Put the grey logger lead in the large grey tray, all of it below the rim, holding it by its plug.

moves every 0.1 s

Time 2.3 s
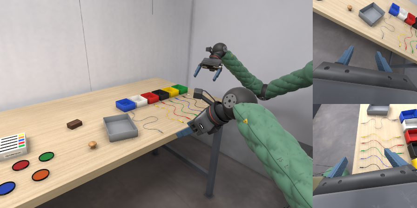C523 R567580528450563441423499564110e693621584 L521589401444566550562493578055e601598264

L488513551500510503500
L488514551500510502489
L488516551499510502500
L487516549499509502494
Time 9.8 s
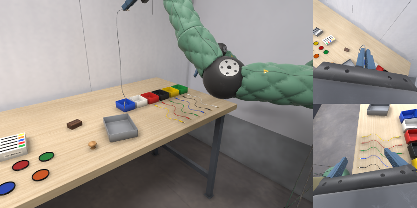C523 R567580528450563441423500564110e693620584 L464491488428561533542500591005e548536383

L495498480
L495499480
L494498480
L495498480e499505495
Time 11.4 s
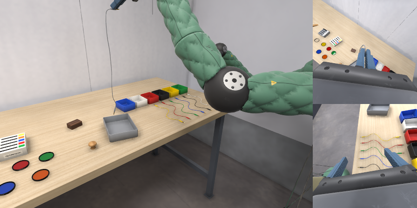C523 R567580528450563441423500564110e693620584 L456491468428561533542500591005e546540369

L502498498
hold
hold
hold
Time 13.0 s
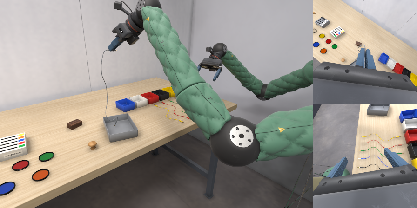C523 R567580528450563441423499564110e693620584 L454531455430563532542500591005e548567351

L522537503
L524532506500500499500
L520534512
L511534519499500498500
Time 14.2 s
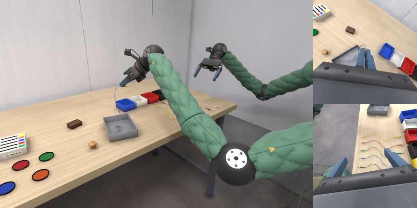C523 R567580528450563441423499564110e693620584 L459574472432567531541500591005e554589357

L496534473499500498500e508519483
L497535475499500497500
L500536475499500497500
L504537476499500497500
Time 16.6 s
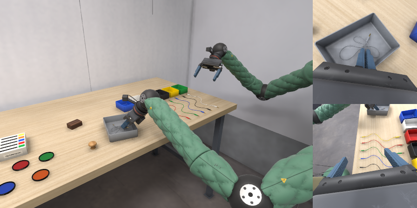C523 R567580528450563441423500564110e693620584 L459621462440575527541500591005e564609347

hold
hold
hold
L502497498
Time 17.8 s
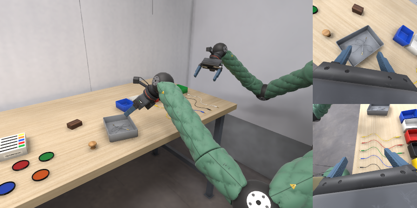C523 R567580528450563441423499564110e693621584 L470596457434569530541500591085e563606339

L504472497
L502482498501500501500
L501491499
R501498499
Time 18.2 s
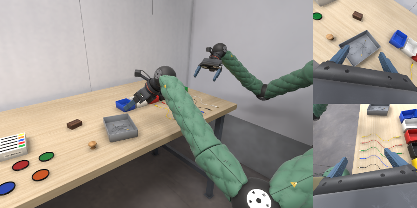C523 R567580528450563441423500564110e693620584 L470590457433567531541500591088e562604338

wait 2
L501499498
hold
L501499498
hold
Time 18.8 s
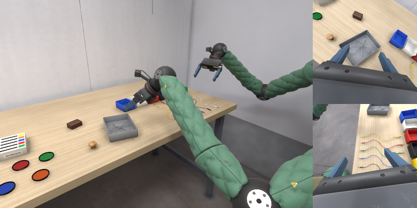C523 R567580528450563441423499564110e693620584 L471590457433567531541500591088e562604338

hold
hold
hold
hold
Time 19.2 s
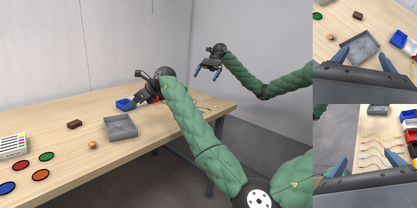C523 R567580528450563441423500564110e693620584 L471591457433567531541500591088e562604338

hold
hold
hold
hold
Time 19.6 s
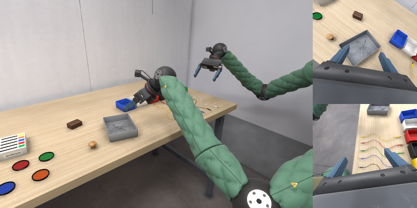C523 R567580528450563441423500564110e693620584 L471591457433567531541500591088e562604338

done
